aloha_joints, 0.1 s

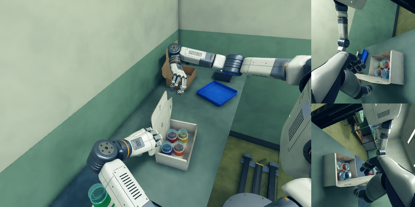R joints 69 27 -46 46 113 -113 -130, 606 -179 1009, 10 58 -81, -84 48 24, 48, tips 15 15 124, 24 79 125, 6 78 125, -10 40 66, -21 39 59. L joints 55 44 -41 79 120 -93 -110, 550 189 1010, 24 -52 -82, 67 70 -25, 48, tips 15 -15 124, 21 -78 125, 4 -78 125, -13 -78 121, -28 -81 109. Torso joints 703. Base. Camera 283 508 1564, 43 -64 -64, -87 -49 -9
[0.966, 0.764, -0.720, 1.387, 2.095, -1.615, -1.912, 0.50, 0.015, -0.015, 0.124, 0.021, -0.078, 0.125, 0.004, -0.078, 0.125, -0.013, -0.078, 0.121, -0.028, -0.081, 0.109, 1.211, 0.463, -0.795, 0.802, 1.979, -1.970, -2.270, 0.50, 0.015, 0.015, 0.124, 0.024, 0.079, 0.125, 0.006, 0.078, 0.125, -0.010, 0.040, 0.066, -0.021, 0.039, 0.059, 0.703, 0.000, 0.000, 0.000]

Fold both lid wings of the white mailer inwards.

[0.985, 0.744, -0.721, 1.352, 2.097, -1.646, -1.955, 0.50, 0.015, -0.016, 0.124, 0.021, -0.078, 0.125, 0.004, -0.078, 0.125, -0.013, -0.078, 0.122, -0.027, -0.081, 0.110, 1.271, 0.439, -0.877, 0.696, 2.021, -2.004, -2.361, 0.51, 0.015, 0.015, 0.124, 0.024, 0.079, 0.125, 0.006, 0.079, 0.126, -0.010, 0.040, 0.067, -0.021, 0.039, 0.059, 0.703, 0.000, 0.000, 0.000]
